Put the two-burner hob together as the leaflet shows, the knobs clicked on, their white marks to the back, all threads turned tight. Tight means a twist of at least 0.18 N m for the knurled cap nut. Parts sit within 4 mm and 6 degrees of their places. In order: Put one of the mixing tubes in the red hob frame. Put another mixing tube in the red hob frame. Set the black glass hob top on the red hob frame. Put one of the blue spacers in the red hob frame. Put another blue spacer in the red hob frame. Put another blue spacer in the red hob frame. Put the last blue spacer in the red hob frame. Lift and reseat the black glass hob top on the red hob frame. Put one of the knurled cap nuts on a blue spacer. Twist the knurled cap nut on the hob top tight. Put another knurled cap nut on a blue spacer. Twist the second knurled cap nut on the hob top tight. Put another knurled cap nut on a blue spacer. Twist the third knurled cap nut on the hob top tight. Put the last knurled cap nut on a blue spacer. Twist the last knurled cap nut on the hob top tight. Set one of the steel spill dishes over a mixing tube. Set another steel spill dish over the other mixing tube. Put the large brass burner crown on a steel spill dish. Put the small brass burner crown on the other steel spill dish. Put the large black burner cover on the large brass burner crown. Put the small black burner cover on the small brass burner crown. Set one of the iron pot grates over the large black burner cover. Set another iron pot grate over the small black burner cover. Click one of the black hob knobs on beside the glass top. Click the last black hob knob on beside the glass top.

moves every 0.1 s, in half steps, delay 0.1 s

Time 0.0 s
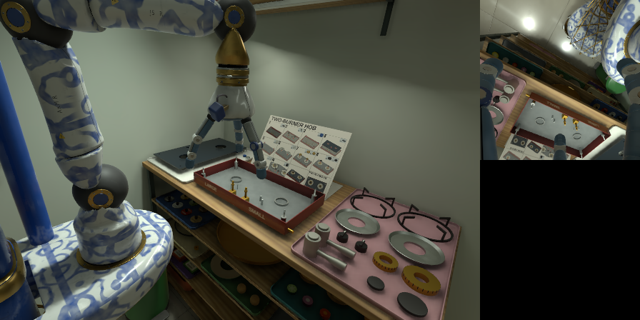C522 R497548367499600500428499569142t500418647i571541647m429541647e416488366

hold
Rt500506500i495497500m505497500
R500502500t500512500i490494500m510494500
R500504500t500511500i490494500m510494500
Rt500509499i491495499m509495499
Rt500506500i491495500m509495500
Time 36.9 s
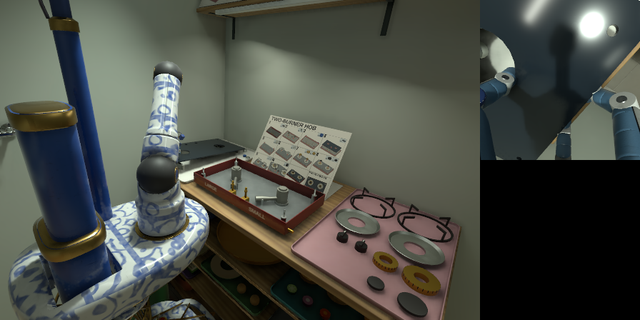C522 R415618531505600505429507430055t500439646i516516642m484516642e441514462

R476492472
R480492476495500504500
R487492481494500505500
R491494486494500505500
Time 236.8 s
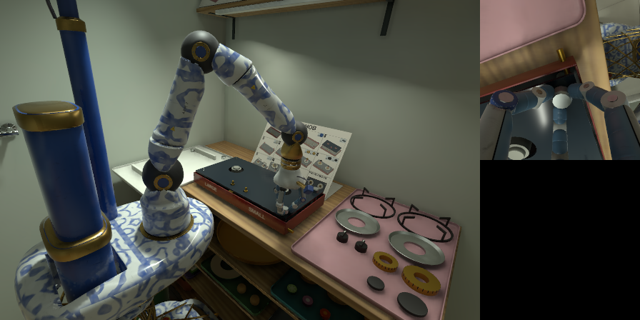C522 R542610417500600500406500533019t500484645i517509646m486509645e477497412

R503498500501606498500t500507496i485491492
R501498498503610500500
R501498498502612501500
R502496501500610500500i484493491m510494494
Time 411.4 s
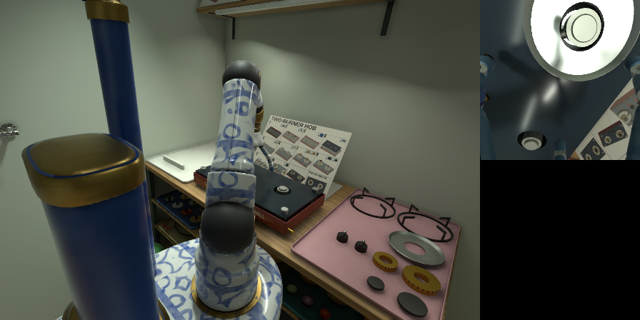C522 R521602477500600501578499562142t500411643i576544643m423544643e504509402

R574502422497486500500
R575502424497486500500
R575504424497486500500
R574504422498486499500
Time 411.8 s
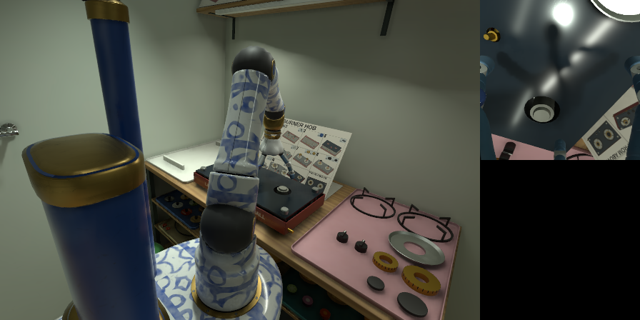C522 R538603460500600501571500570142t500411643i576544643m423544643e510503392

R575502424498486499500
R576502426497486500500
R577502428497484500500
R579502429498484499500
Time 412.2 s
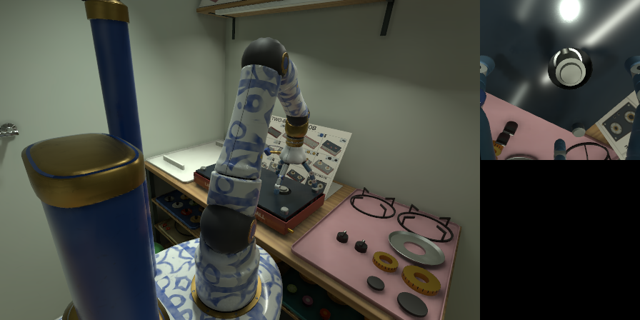C522 R555603444500600500562500579142t500411643i576544643m423544643e515501384

R581502430498486499500
R582504431497486500500
R584502435498486499500
R586502439498486499500
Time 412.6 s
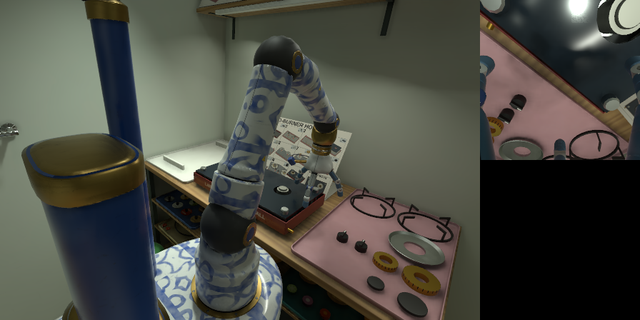C522 R576604427500600500551500586142t500411643i576544643m423544643e521501380

R587502442498488499500
R590502444498488499500
R592502445498488499500
R594502449498488499500
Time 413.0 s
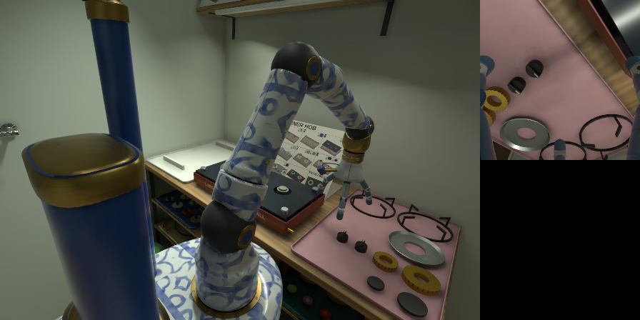C522 R593604416500600500544501590142t500411643i576544643m423544643e531504379

R595502455500488500500
R596502456500488500500
R598502457500488497500
R597502459500486497500
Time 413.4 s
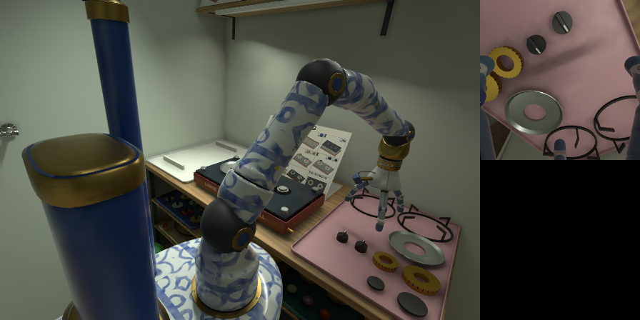C522 R615605406499600500535500594142t500411643i576544643m423544643e545512378

R597504459500486497500
R595508461500488497500
R582528468498490499500
R565546475498492499500
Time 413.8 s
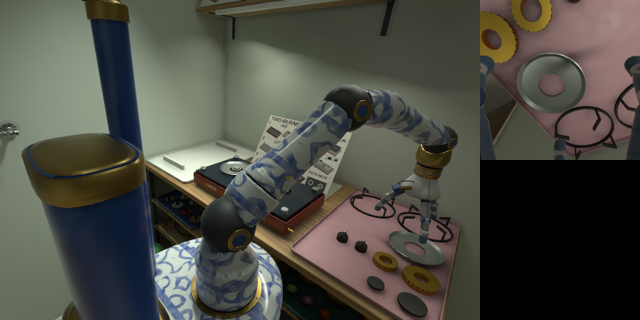C522 R636608397499600499525501597142t500411643i576544643m423544643e560525376

R537550487501496498500
R511544495
R499524502
R500506503500500497500
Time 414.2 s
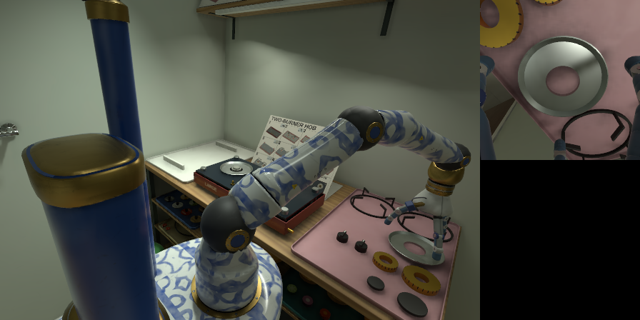C522 R640617395499600500523500597142t500411643i576544643m423544643e565531376

R499500502
hold
hold
R502518504
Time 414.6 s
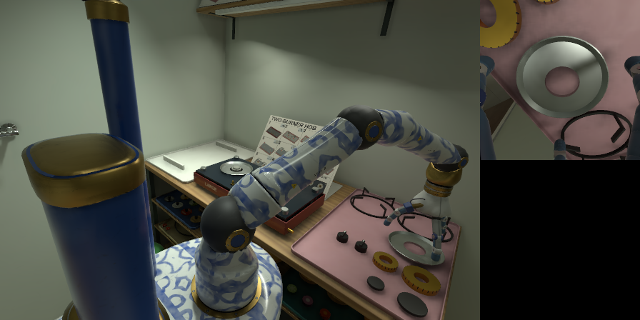C522 R640617396500600500523500597142t500411643i576544643m423544643e564531376

R505536506
R505540506
R502536504
R500530500
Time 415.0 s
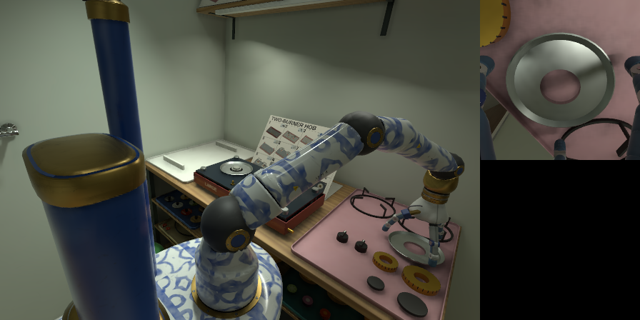C522 R641626397500600500523500597142t500411643i576544643m423544643e567535377

R500520500
R500510500
hold
hold
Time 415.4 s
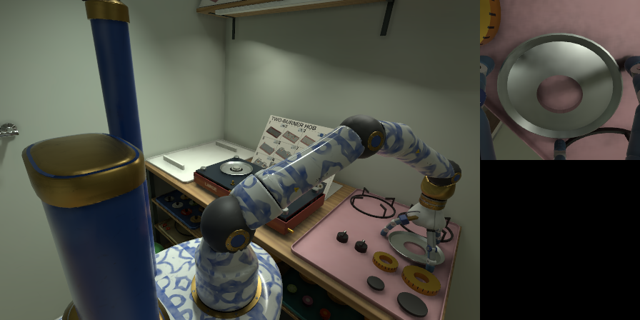C522 R641628397500600500524500597142t500411643i576544643m423544643e567536377

Rt500508504i496497503m505497503
Rt500514504i491495504m510494504
Rt500513503i490494503m511494503
Rt500507501i491495502
Rt500498499i496498501
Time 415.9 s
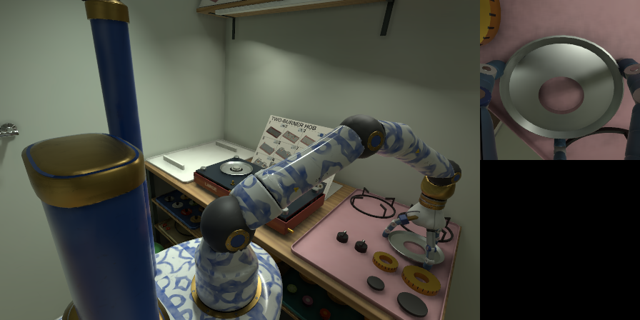C522 R641628397500600500524500597141t500423646i569540645m432539646e567536377

Rt500495500i490494504m509495504
Rt500504502i481489506m519490505
Rt500511504i473484506m526485505
Ri473486505m525488504
Rt500512503
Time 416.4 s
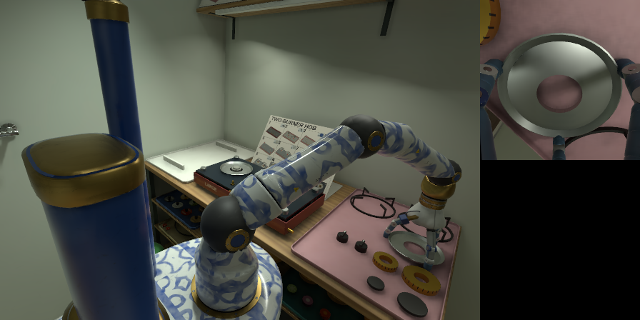C522 R641628397500600500524500597138t500421647i568537647m434535647e567536377

Ri474488505
hold
Rm525489504
R500488500
R498466499
R488442506
R468428516e464452509
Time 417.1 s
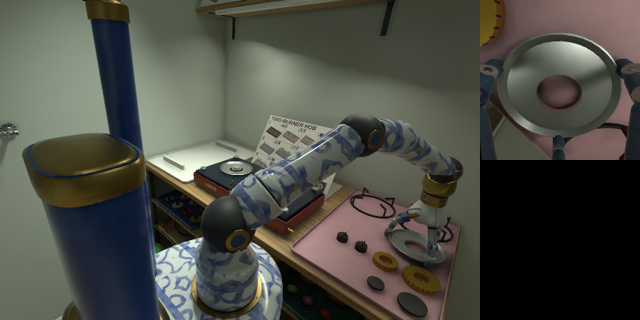C522 R640621397500600500524500597138t500421646i568537647m434535647e565532377

R444436529e449440515
R422458542
R412476550
R409484550
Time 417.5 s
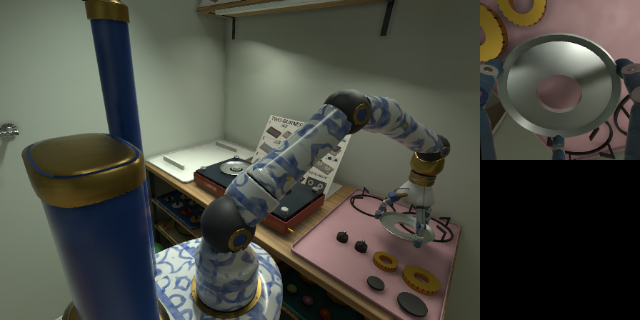C522 R627611404501600500523500597138t500421646i568537647m434535647e552518380

R409486550502500501500
R406486551
R406486551
R408488552
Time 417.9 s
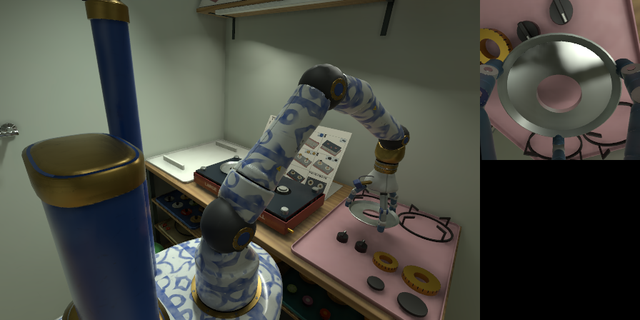C522 R604608417501600500524500597138t500421646i568537647m434535647e538509381

R408488552
R409486550
R410486549
R409486550i474489505m526490504
